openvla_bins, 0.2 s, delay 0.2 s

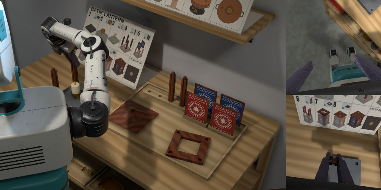R -311 -148 1840, 25 51 82, 79 39 -48, 20. L -552 -47 1317, -1 79 61, 97 -14 20, 128. Base. Camera 1991, 1 -79 -61

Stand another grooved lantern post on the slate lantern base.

128 131 131 128 129 128 0 128 128 128 128 128 128 255 128 128 128
